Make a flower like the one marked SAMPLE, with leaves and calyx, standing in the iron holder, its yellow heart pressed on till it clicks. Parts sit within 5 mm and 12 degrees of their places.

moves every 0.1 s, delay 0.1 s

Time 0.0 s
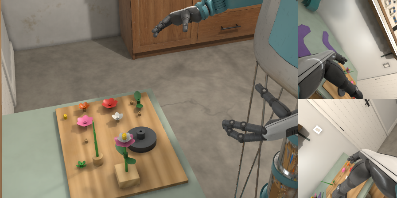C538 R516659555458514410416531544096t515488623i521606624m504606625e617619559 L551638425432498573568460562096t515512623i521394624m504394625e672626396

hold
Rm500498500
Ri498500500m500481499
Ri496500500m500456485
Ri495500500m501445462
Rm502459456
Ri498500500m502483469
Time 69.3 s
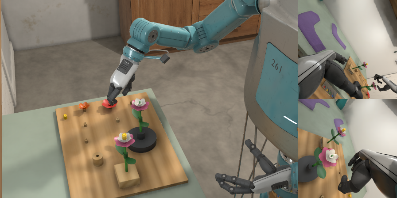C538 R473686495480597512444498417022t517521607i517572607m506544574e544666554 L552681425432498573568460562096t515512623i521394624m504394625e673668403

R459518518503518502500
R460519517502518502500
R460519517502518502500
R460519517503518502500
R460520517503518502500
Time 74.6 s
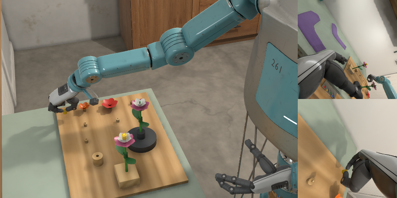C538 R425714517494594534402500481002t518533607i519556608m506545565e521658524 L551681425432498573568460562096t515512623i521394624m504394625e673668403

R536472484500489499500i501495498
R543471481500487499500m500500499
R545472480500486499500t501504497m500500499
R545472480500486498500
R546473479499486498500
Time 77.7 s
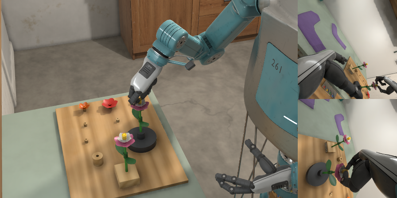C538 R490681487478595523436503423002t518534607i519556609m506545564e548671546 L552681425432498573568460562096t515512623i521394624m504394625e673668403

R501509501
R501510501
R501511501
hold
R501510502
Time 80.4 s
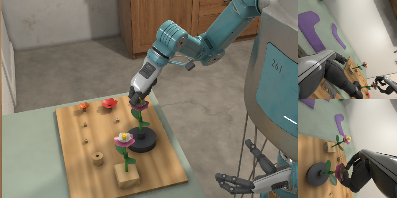C538 R490681487478595523436503423002t517533607i519556609m507545563e548672545 L552681425432498573568460562096t515512623i521394624m504394625e673668403

Rt500497500i499503500
Rt500496500i499506500m500500502
Rt500492500i499511499m500499506
Rt499493499i499511499
Rt499496499i499507499m500500506
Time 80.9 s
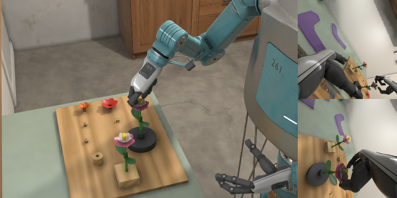C538 R490681487478595523436503423014t517526607i518565608m507544566e548672545 L552681425432498573568460562096t515512623i521394624m504394625e673668403

Rm500500506
R500495500t500501500
R500486500m500500503
R496476504
R490470511
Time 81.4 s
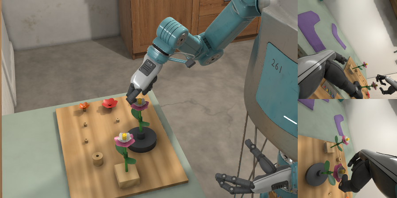C538 R490677487477595522436503423017t517524606i517570608m507544574e547671545 L552681425432498573568460562096t515512623i521394624m504394625e673668403

R484472518
R479479524
R478488525
R481494522
R488497515
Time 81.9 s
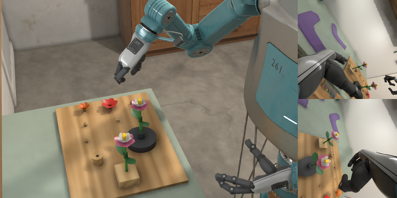C538 R482667496478595523436503423017t517524606i517570608m507544574e539666548 L552681425432498573568460562096t515512623i521394624m504394625e673668403

R494499507
hold
hold
hold
hold
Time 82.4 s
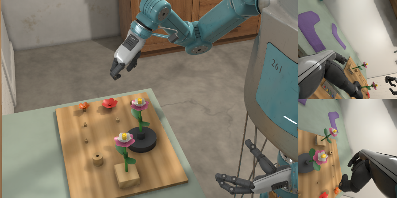C538 R478666500478595523436503423017t517524606i517570608m507544574e538664550 L552681425432498573568460562096t515512623i521394624m504394625e673668403

hold
hold
hold
hold
hold
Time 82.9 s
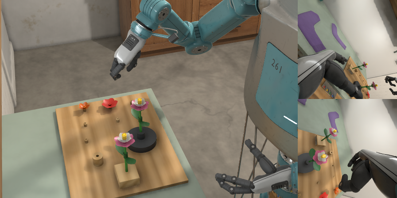C538 R478666500478595523436503423017t517524606i517570608m507544574e538664550 L552681425432498573568460562096t515512623i521394624m504394625e673668403

done
